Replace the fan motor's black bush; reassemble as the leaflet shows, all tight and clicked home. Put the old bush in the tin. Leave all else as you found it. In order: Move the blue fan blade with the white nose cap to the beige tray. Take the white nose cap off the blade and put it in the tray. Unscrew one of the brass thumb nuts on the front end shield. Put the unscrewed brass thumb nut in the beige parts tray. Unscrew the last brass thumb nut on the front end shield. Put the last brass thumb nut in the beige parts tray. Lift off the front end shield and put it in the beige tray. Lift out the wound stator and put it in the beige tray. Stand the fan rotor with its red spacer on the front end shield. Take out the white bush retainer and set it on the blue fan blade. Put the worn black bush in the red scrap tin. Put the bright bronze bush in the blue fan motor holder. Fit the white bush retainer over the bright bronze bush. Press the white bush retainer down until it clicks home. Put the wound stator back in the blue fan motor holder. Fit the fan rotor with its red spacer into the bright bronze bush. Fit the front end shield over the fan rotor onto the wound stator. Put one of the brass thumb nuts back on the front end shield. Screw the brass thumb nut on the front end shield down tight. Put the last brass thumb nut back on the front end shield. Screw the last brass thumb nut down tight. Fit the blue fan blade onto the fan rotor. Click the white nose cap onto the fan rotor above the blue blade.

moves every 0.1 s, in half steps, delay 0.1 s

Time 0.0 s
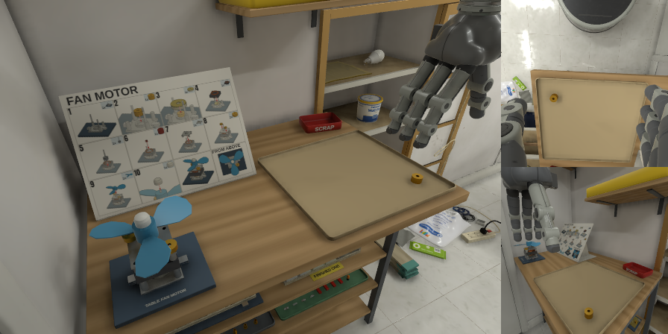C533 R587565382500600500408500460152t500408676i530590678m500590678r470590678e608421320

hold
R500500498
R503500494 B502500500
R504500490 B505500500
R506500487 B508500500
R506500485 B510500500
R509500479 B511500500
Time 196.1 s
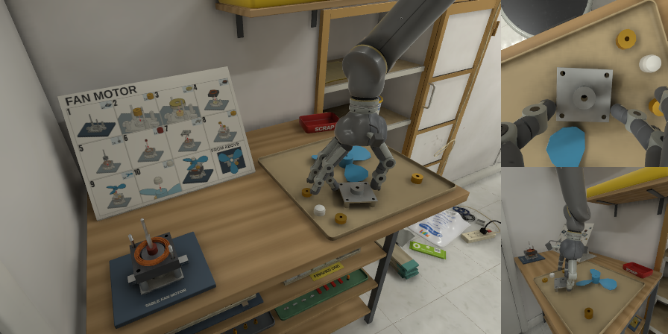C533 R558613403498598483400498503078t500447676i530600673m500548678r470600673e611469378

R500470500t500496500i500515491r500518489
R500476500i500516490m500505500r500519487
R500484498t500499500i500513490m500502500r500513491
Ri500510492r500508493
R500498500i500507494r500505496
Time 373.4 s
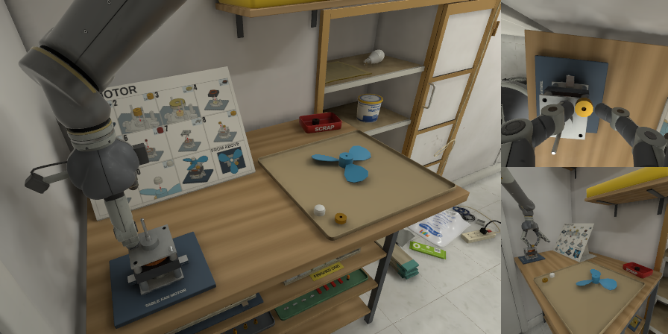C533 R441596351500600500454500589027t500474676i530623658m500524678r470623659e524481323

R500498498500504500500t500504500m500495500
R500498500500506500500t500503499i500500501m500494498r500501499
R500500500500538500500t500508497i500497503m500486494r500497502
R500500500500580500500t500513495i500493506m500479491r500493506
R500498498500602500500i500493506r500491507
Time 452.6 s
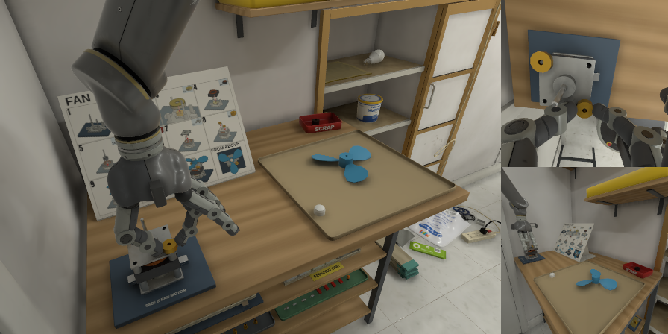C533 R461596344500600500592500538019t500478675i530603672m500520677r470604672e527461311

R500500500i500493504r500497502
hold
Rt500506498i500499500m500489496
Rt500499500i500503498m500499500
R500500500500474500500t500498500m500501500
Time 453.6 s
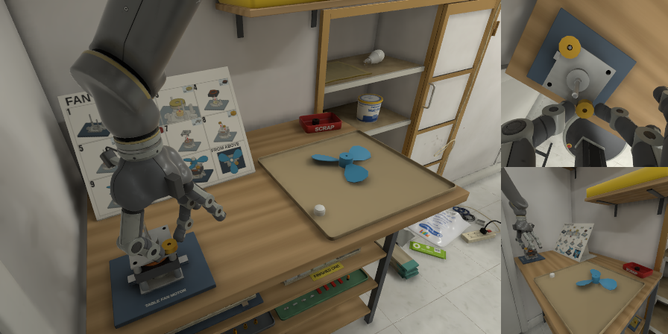C533 R460596344500600500540500591026t500475675i530599674m500524678r470600675e530461319

R500500500500394500500t500499500i500513493m500501500r500511493
R500500500500394500500i500514491r500513492
R500500500500418500500i500514490r500514490
R502500500498462500500i500512491r500512491
Rt500499501
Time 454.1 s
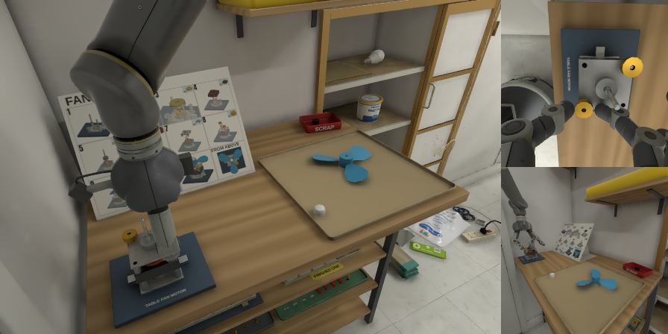C533 R460596343500600500455500589027t500474675i530616663m500525678r470616664e533462326

Ri500506496r500506494
hold
R500500500500502500500t500505500i500502498m500495500r500503497
Ri500501499
R502498500500504500500t500506500m500495500
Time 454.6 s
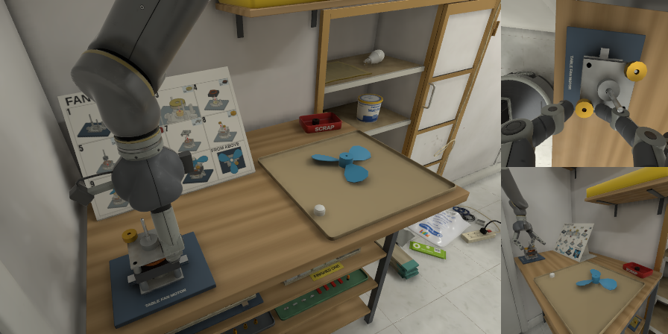C533 R461596344500600500455500589025t500474676i530624658m500523678r470620661e533462327

Rt500503499m500496499r500504496
R500500500500526500500t500508497i500494505m500488495r500500499
R500500500500570500500t500513494i500493506m500480491r500496503
R500498500500598500500t500513494i500493506m500479491r500494505
R500498500500604500500t500514495i500492506m500479492r500494504e488496472
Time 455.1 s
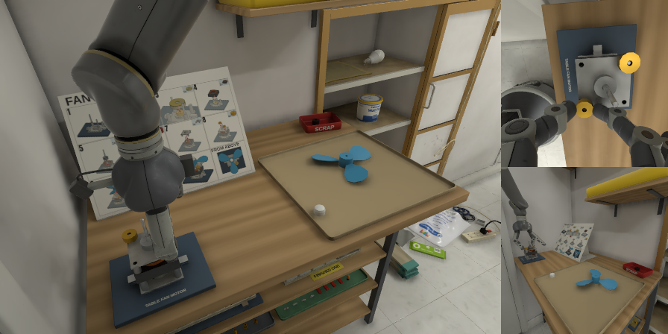C533 R461596344500600499490501599019t500478675i530620661m500520677r470615665e531461322

R500498500500604500500i500492506r500496503
R500498500502606500500i500492506r500496503
R500498500502606498500i500492505r500494504
R500498500500604500500i500492505r500497502
R500498500500580500500i500492505m500478491
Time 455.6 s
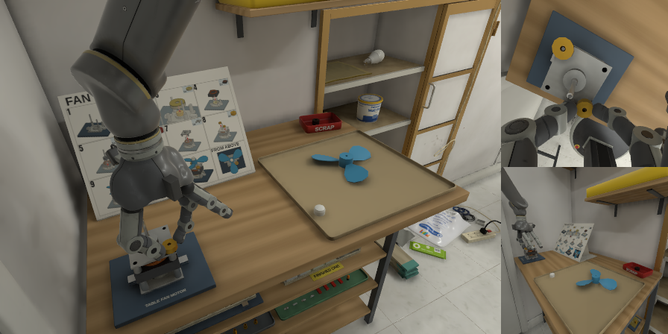C533 R461596344500600500580500561019t500478675i530608669m500520678r470608670e527461313

R502498500500538500500i500492505r500499500
Ri500493504
Rr500498501
Rr500495503
Rt500507498i500501500m500489496r500498501
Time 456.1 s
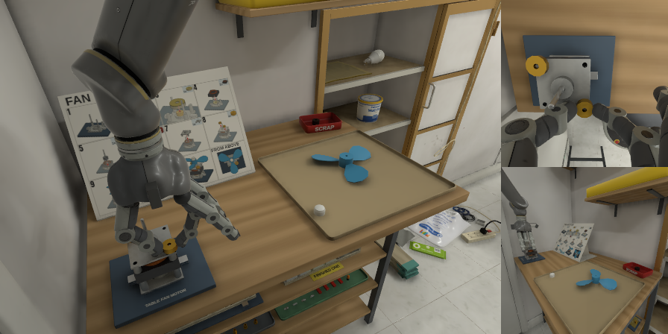C533 R461596344500600500593500537019t500478676i530599675m500520678r470606671e527461311

R500498500500498500500t500501500i500502499m500500501r500501500
R500498500500472500500t500499500m500501500
R502498500500430500500t500497500m500502500
R502500500500402500500m500502499r500500499e514496539
R500500500500394500500r500502498
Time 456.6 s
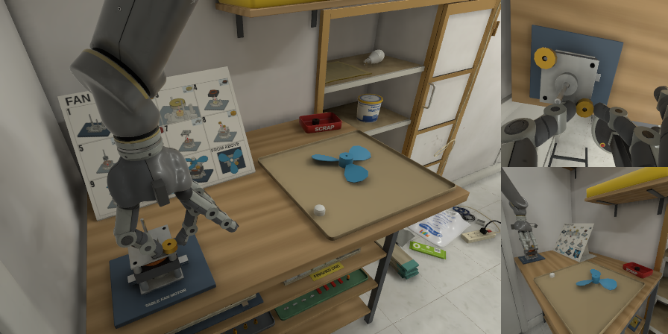C533 R461596343500600500574500568024t500475676i530601674m500523678r470606671e529461316

R500500500500394500500t500499499r500503498
R500500500500394500500i500503498r500506496
R500500500500394500500t500499500i500508495r500507495
R500498500498396500500i500515491m500501500r500514490
R502498500498420500500i500516489r500512492
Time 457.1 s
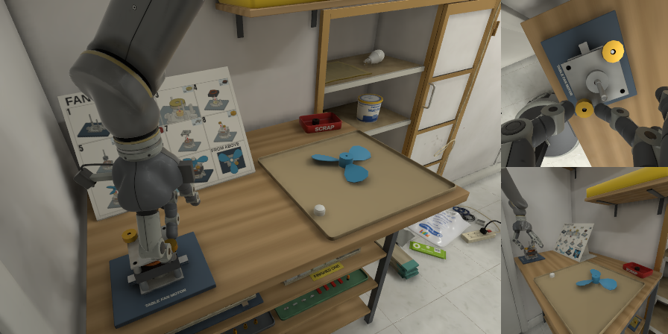C533 R461596344500600500480500598027t500474675i530605671m500524678r470606672e532461325

R502500500500462500500i500514490r500511492
Ri500508493r500506495
Ri500509492r500508493
Ri500505496r500507494
Rt500505500i500505495m500496500r500506495
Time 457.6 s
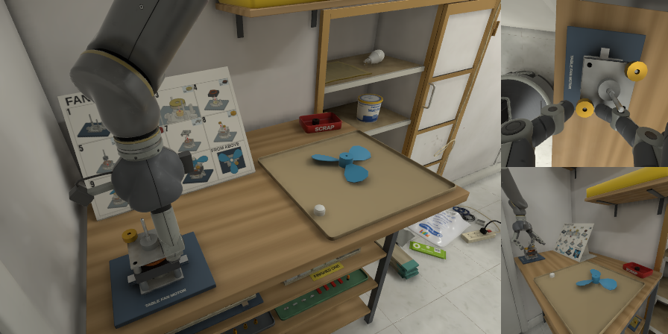C533 R461596343500600500454500589028t500473676i530620661m500525678r470620661e533461326

R500500500500502500500i500504496
R498500498500504500500m500496500
Rt500501500m500499500
R500500500500526500500t500505498i500498502m500492497r500498502
R500500500500570500500t500510496i500494505m500484494r500494505
